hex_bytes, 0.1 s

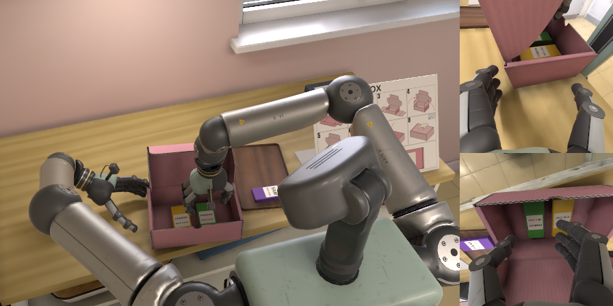R -28 957 877, -4 98 19, -98 -1 -18, 67, tips 0 -44 145, 23 41 147, 0 41 147, -23 40 147. L -216 1013 902, 84 53 -10, -11 -1 -99, 123, tips 0 71 145, 23 -70 147, 0 -70 146, -23 -69 146. Base. Camera 1920, 2 67 75, 100 -3 0

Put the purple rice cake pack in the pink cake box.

8237BE7BB80880880D74F80080080080080080080080080080080080080080080080080080004E800800800800800800800800800800800800800800800
